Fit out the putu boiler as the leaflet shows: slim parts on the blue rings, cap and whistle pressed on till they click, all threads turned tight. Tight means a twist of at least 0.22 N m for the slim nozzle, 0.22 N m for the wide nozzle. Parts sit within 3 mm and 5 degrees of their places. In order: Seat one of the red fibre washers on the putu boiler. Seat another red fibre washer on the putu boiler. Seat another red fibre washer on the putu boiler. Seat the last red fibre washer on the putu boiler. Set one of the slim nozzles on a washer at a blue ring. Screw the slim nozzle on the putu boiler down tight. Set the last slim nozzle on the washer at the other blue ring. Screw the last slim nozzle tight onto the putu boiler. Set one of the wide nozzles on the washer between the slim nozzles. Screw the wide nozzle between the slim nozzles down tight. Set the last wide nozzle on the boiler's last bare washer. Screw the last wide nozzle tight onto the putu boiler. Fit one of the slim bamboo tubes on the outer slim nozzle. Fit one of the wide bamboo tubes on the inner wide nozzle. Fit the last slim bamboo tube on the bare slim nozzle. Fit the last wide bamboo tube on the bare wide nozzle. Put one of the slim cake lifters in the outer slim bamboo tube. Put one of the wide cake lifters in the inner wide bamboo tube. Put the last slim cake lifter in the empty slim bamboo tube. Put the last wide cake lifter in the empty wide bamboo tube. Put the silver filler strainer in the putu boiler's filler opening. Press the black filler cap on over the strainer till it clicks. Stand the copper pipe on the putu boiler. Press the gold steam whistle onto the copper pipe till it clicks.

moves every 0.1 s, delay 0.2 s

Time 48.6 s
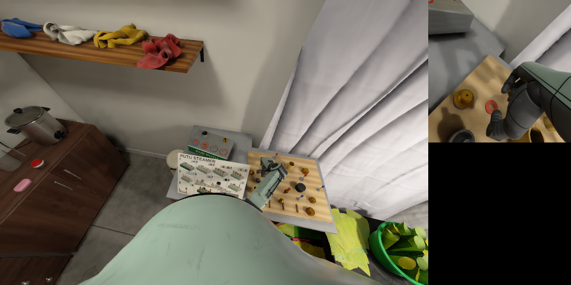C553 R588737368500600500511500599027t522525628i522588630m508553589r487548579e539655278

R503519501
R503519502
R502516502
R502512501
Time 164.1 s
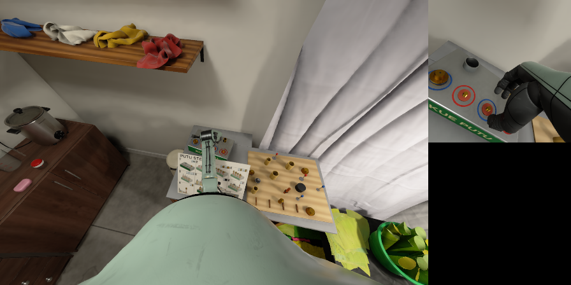C554 R505709400500600501533499594048t519522649i531589650m508590650r487548580e507659284

R549498475499487500500
R549498475499486500500
R549499475499486500500
R549499474499486500500
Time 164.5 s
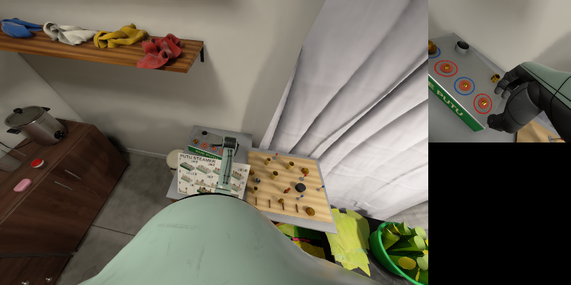C553 R527707389500600501512499599048t519522649i531589650m508590650r487548580e514662275

R548500473499486500500
R548502474499486500500
R547508475499487500500
R546516475499487500500
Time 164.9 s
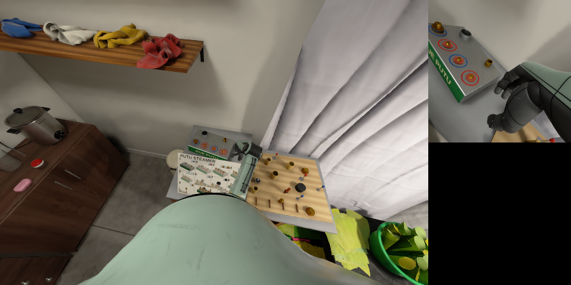C553 R548706377499600501490499600048t519522649i531589650m508590650r487548580e522662272

R539526478499489500500
R531534484499491499500
R522538489499494499500
R515536492500496500500
